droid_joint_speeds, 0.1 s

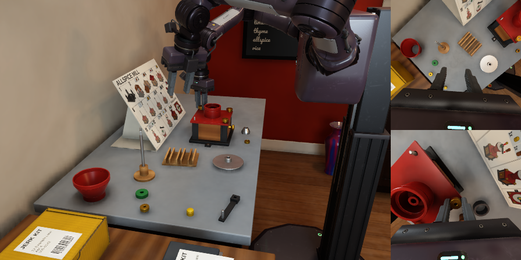R joints 110 26 -120 96 -69 16 -78, 496 -124 109, -1 -1 -100, 83 -56 0, 24. L joints 152 63 -133 111 -76 27 -92, 478 295 303, 24 -19 -95, -73 -68 -5, 40. Torso joints 704. Base. Camera 252 1127 553, 19 -90 -40, -98 -21 -1

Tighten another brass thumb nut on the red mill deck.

[-0.25, 0.10, 0.34, -0.07, -0.28, -0.17, 2.10, 1.00, 0.00, 0.00, 0.00, 0.00, 0.00, 0.00, 0.00, 0.63, 0.001, 0.000, 0.000, 0.00]
